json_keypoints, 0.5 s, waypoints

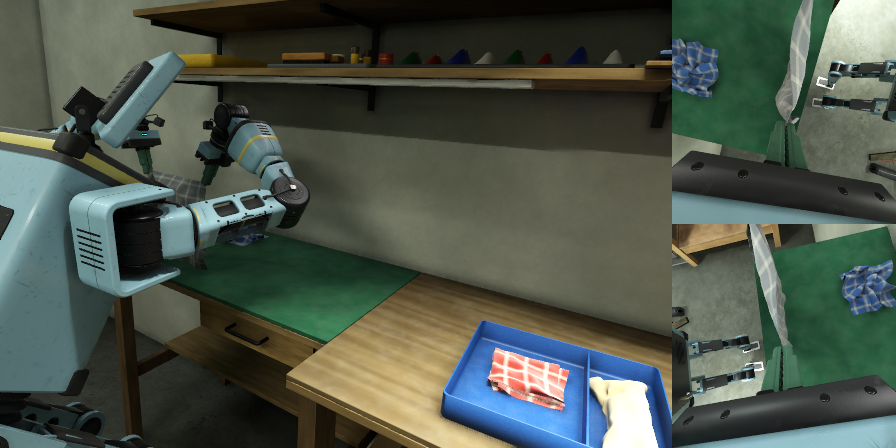R 468 -25 284, 0 47 -88, 100 -1 0, 2. L 466 226 286, -1 -28 -96, -100 1 0, 2. Base. Camera -425 -947 513, 85 46 -27, 49 -87 5
{"right": {"points": [468.1, -82.1, 389.7, 457.6, -25.1, 284.0, 479.2, -25.3, 284.0]}, "left": {"points": [466.7, 259.4, 400.8, 454.8, 226.3, 285.6, 476.7, 226.0, 285.5]}, "base": [0.0, 0.0, 0.000]}

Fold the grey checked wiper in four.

{"right": {"points": [522.1, -76.2, 340.3, 511.7, -25.7, 231.4, 533.6, -25.9, 231.4]}, "left": {"points": [520.4, 261.2, 346.7, 508.5, 227.3, 231.6, 531.5, 227.0, 231.7]}, "base": [0.0, -0.2, 0.000]}
